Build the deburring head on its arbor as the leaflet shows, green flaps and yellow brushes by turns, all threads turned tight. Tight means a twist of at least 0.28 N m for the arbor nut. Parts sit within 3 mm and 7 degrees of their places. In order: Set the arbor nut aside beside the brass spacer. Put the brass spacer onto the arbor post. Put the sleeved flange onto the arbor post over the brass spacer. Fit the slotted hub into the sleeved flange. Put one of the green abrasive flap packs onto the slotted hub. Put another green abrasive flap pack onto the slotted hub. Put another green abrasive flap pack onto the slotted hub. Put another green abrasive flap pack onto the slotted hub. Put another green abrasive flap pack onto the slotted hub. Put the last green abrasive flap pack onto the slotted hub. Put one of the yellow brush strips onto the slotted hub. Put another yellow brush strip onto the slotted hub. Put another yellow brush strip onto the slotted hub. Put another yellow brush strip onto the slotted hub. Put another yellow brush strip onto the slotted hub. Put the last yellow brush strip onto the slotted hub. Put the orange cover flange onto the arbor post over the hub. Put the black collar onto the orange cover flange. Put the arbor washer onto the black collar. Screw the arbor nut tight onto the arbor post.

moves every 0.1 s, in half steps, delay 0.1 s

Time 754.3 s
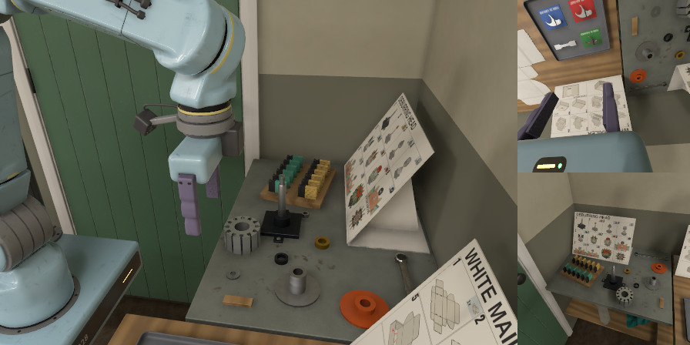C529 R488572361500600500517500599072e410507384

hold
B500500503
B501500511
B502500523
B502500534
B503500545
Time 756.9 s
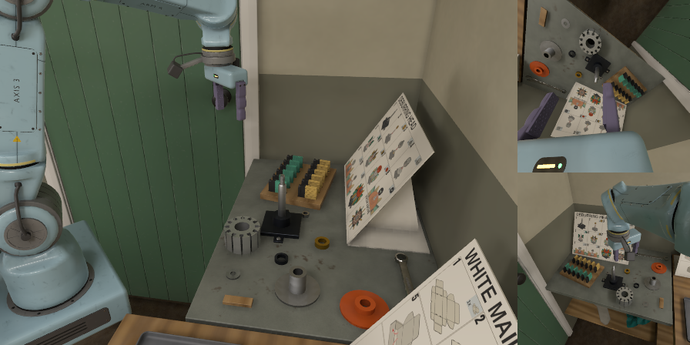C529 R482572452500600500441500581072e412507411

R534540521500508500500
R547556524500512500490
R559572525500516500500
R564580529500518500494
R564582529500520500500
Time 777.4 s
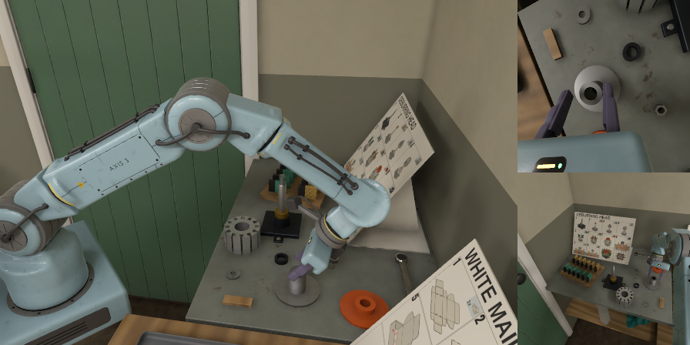C529 R522640407446582520533499594048e480555397

R500524497
R498522499500500500500
R498516496
R500510497
R500506497
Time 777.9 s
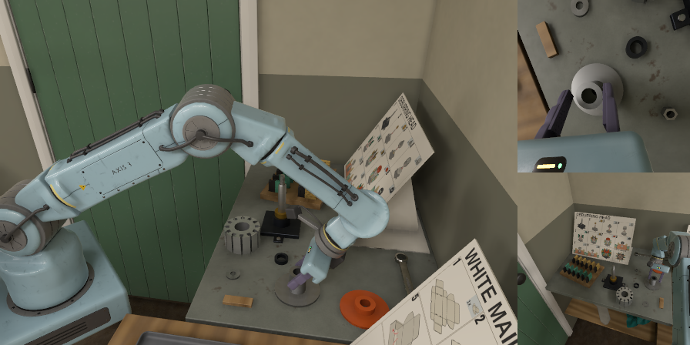C529 R522645406446582520534499594048e482557397

hold
hold
R500500500500500500460
R500500500500500500460
R500500500500500500460
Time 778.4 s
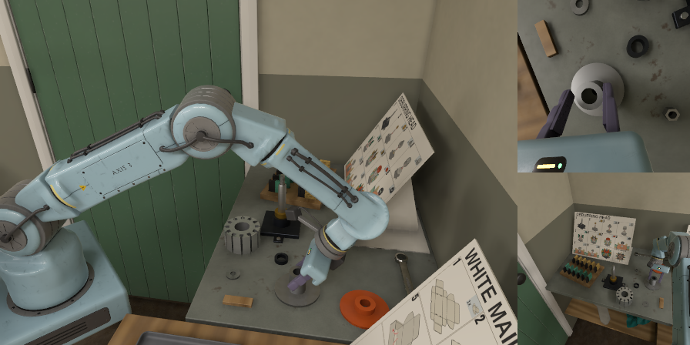C529 R522646406446582520534499594041e482558397

R500500500500500500464
hold
hold
hold
hold
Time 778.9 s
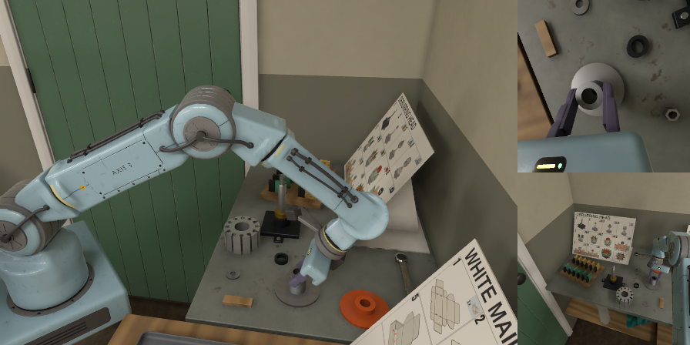C529 R522646406446582520534499594035e482558397

R500492503
R500482507
R498460526
R496442545
R494428564
R493422578500498500500
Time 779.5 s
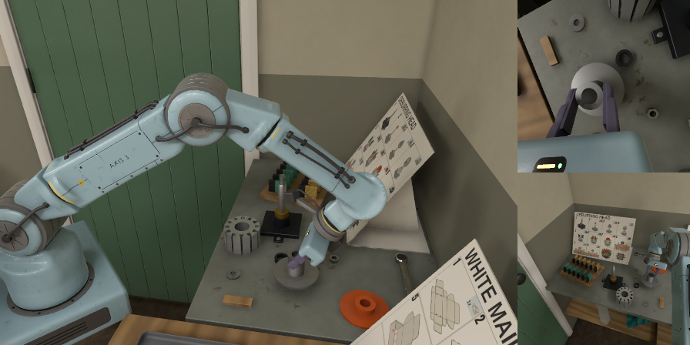C529 R521637413446582520534499594035e479553400

R493420585
R491424587500498500500
R490424585
R491424587500498500500
R491424587
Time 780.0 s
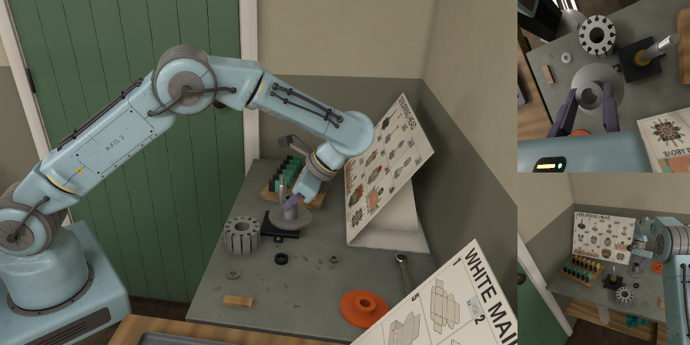C529 R519616436446582519532499595035e472544411

R491424587
R491428584500498503500
R492436580
R493466565500498500500
R495498546
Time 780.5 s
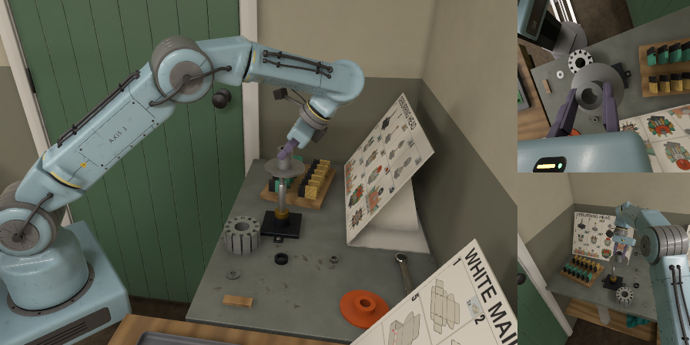C529 R517598458445582518530499595035e469542421

R497528523
R500542507
R500532500
R500514500
hold
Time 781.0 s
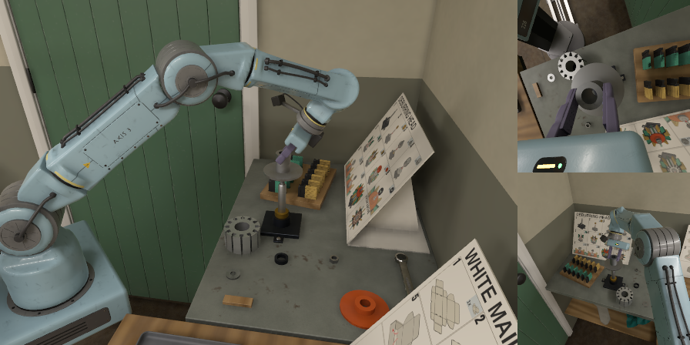C529 R517605463445582518530499595035e470545425

hold
R501498498
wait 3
R498504499
R498510499
R500522500
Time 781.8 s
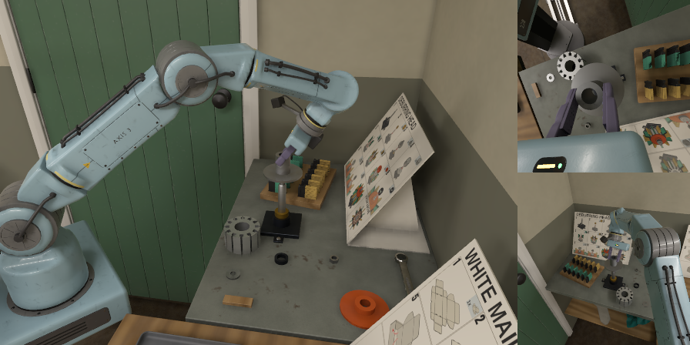C529 R516607463445582518530499595035e470545425

R499534502
R499538502
R498532499
R500540497
R500552500
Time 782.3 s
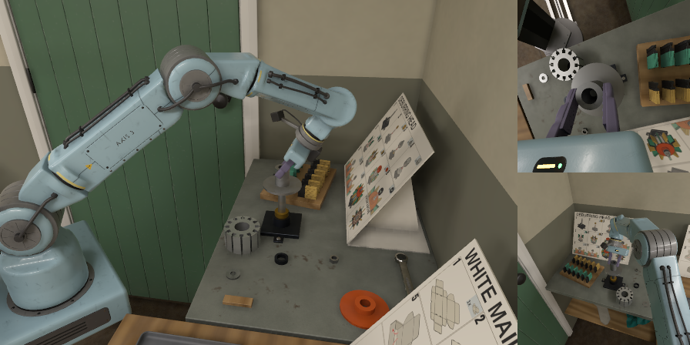C529 R516616463445582518530499595035e471547426

R500562500
R500562500
R500554500
R500538500
R500518500
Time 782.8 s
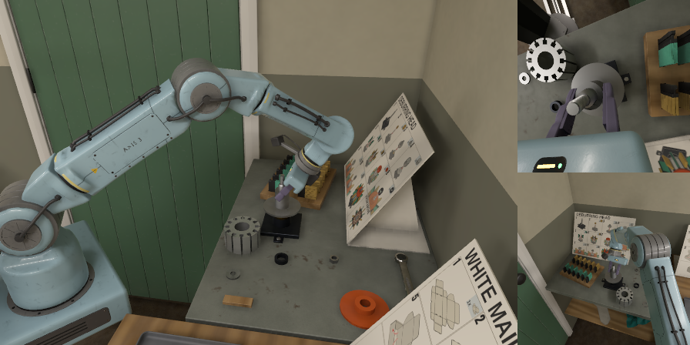C529 R516632463445582518530499595035e475553427

R500506500
hold
R500498500
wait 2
R500500500500500500510
R500500500500500500509
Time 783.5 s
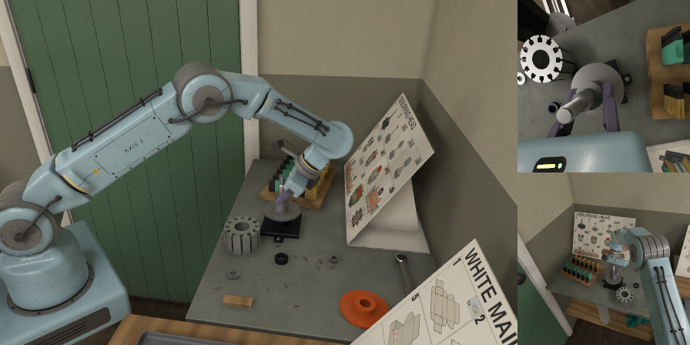C529 R516634463445582518530499595035e476555427

hold
hold
R499500502
R501498506
R501494506
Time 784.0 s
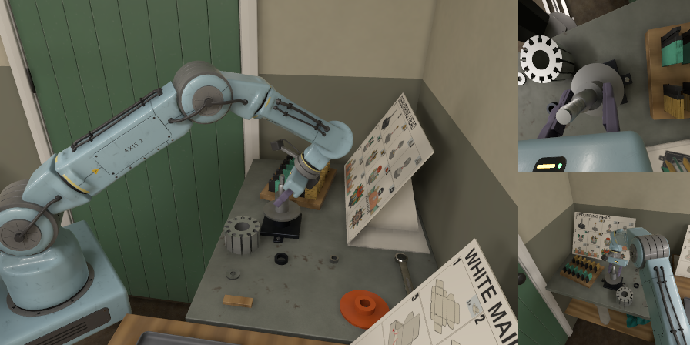C529 R516634463445582518530499595045e476555428

R502488501
R500474500
R497456500
R484450505498500493504
R464460510497500485500
